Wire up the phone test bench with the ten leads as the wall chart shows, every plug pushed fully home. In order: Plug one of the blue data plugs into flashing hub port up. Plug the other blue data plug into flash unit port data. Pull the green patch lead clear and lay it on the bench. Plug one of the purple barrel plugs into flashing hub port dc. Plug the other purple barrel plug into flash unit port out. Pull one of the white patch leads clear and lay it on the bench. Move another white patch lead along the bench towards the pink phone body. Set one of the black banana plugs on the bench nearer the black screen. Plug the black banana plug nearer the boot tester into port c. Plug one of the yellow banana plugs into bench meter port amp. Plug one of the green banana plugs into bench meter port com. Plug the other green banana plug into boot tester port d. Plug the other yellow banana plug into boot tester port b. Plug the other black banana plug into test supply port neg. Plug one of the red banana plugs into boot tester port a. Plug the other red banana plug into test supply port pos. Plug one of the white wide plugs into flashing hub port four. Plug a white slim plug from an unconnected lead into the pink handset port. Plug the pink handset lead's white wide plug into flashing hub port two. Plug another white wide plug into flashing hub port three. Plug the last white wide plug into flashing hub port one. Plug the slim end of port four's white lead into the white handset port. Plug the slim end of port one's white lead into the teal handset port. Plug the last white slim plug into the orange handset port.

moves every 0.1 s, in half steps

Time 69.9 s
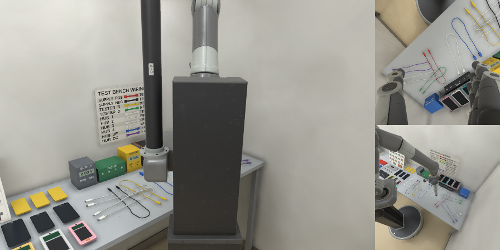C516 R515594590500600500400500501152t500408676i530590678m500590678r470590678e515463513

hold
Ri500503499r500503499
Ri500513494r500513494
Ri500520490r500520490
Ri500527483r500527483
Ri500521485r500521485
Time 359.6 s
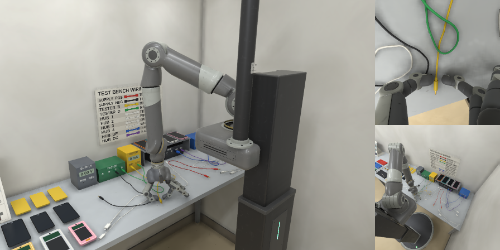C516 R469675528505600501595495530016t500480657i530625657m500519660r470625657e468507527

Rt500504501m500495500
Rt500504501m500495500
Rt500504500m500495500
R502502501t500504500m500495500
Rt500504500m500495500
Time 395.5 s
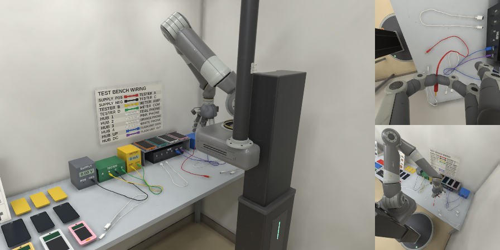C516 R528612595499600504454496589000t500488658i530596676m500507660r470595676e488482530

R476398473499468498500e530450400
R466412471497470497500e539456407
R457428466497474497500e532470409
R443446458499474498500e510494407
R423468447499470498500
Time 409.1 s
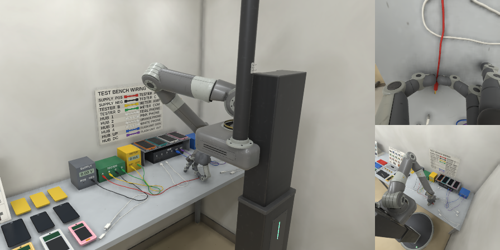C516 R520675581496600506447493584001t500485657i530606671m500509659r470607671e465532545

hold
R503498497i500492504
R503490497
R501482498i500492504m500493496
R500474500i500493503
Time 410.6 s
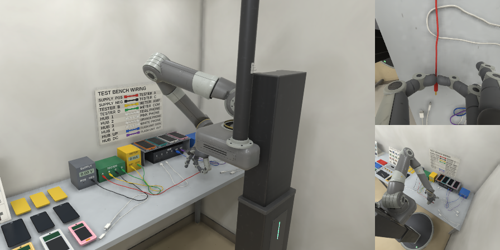C516 R520665580497600504447495585000t500486657i530599674m500508658r470601673e467521542

Ri500506497r500505497
R500498500t500503499i500504498m500498499
R492486498500498500500i500498501m500496499r500498501
R483470495500494500500t500504498i500495503r500494503
R470452490500488500500i500494503r500492504e504448453
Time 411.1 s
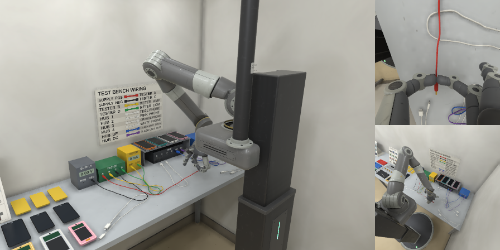C516 R518661580497600504445495583000t500487658i530603672m500508659r470603672e468517540

R458434487500482500500i500494503m500495498r500493503e509432434
R448418485501476498500t500504498e519416418
R443410481501474498500t500505497i500496502m500493496r500497501e530410409
R441408481499472498500t500506497m500492495e539414407
R439410480499470498500t500506497m500491495r500499501e547424407
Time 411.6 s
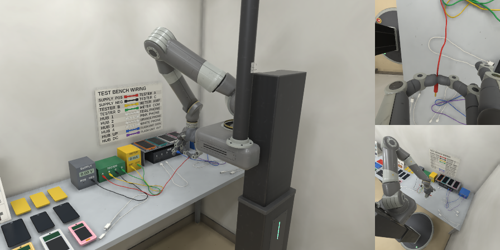C516 R505641576497600504430495571000t500488657i530596676m500508659r470595675e474494517

R434414475501470498500t500507497m500489494e549436405
R429422465501470498500t500508496m500488493e547450405
R422440451501470498500i500499500e544464410
R419460440501470498500m500487492e536480416
R416474433501470498500e530490423
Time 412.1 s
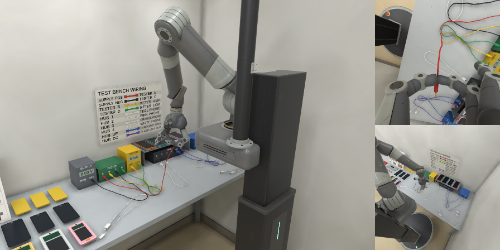C516 R483620564497600504411496545000t500489658i530594676m500508660r470595676e487481491

R416484427498470499500e526498432
R416488425498472499500t500507496m500489493r500499500e524502438
R418488425500472500500t500506497m500490495e523502444
R418488425500470500500t500503498i500499500m500494497e521502452
R418488425500470500500
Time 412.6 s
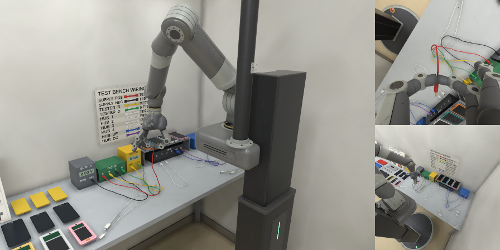C516 R460616543497600503402497518000t500488658i530594676m500508660r470594676e494482473

R418488427500472500500t500504498
R418490427500472500500i500501500
R421504432500472500500
R428524442500472500500m500493496
R438554461499472502500t500505497m500492495r500501500
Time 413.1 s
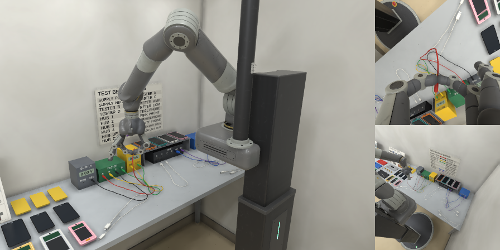C516 R440615525498600504400498493000t500488658i530594676m500508660r470594676e493488464

R454580480499474502500t500506497m500491495
R466598495500474500500t500507496m500489494
R472606505500472500500m500488493
R468604512499470502500t500508495m500486492
R457596516499470502500
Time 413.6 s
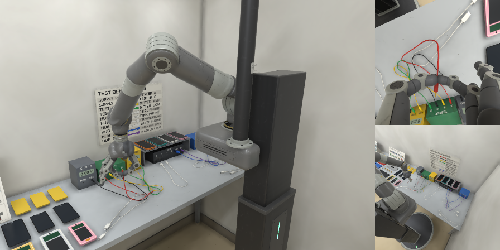C516 R427643522498600503407499464000t500489658i530594676m500508660r470595676e477506467

R435572520501472502500
R415546524501474502500t500509495
R402526526499472502500
R395520529499472502500
R399530532501472502500
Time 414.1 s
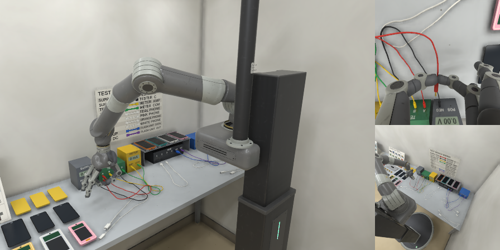C516 R403656528497600503420500440000t500489658i530594676m500508661r470595676e465525478

R405544531501474502500
R420548539499482504500
R434542547499490504500
R454528542501494504500
R472516530
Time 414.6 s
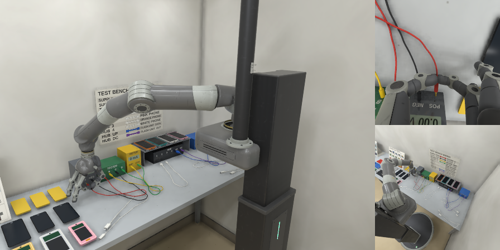C516 R382667538496600503431500428000t500489658i530594676m500508661r470595676e457545494

R487506517499500502500
Rt500506496m500490494r500499500
R499500502t500504497i500499500m500493496
hold
hold
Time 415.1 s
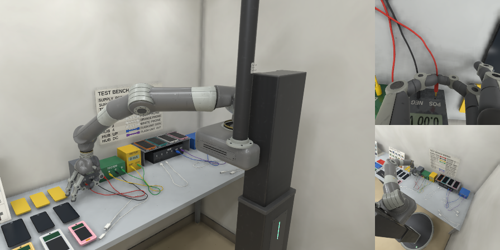C516 R380668540496600503431499428000t500489658i530594676m500508661r470594676e457547497

R497502505t500505497i500501500
R491506510
R491508512
R491506510
R494504507t500506497m500491495
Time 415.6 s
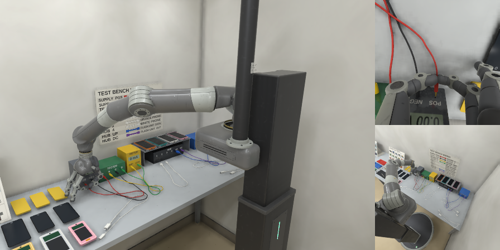C516 R378669542496600503431499428000t500489658i530595676m500508661r470594676e456550500

R496504507t500507496m500490494r500501500
R495502505m500489494
R497502503m500488493
Rt500508495m500487492
R499500502t500509494m500486491
